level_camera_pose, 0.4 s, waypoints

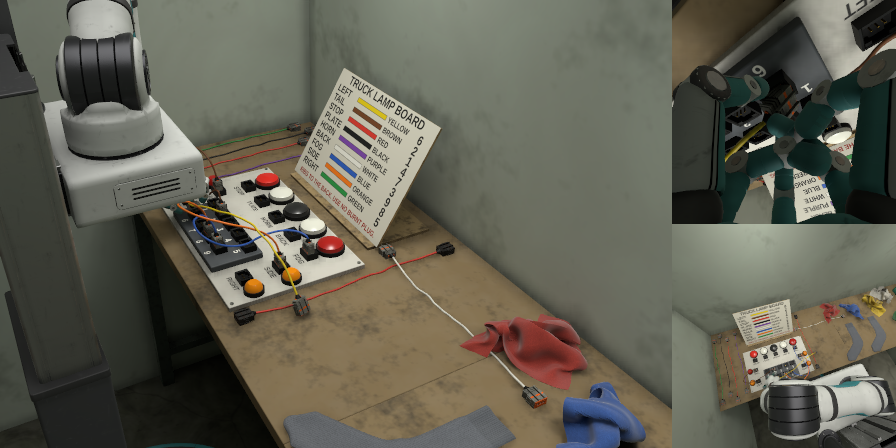R -328 817 1382, 34 92 17, 80 -38 47, 28, tips 0 -35 146, 25 -8 108, -4 -6 133, -14 20 147, 20 6 93. Base. Camera 894, 0 54 84, 100 -1 0
R418704596534592517580462547028t500500500i500500500m500500500r500500500l500500500 B500500500

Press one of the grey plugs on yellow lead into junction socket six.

R418704596534592517580462547001t500519500i500500501r512484491l499500501
